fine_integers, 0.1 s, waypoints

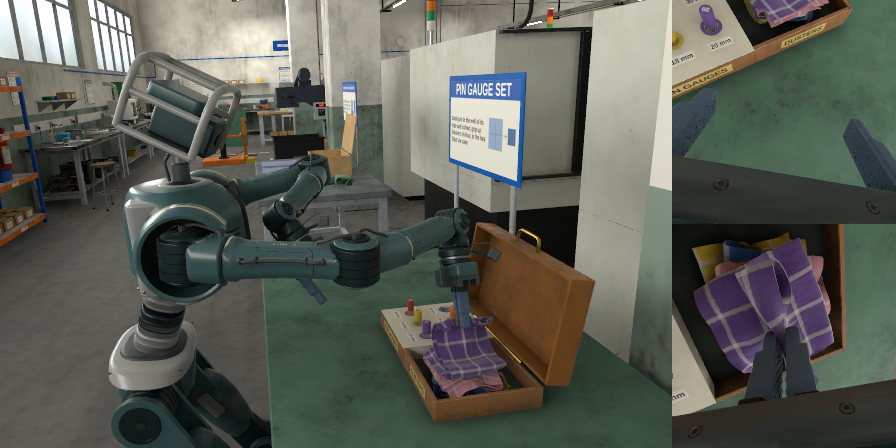R 594 -203 139, 0 -37 -93, 5 -93 37, 5. L 343 -72 187, 53 -42 -74, -64 -77 -2, 110. Base. Camera 194 -1170 634, 14 96 -26, 99 -15 -5
59422,-20347,13871,27633,721,-121,545,34313,-7163,18741,25702,-9375,10027,10967,0,0,0

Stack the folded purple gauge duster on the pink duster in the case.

59327,-18795,11594,26805,868,-94,449,34305,-7112,18787,25702,-9379,10029,10967,-42,21,0
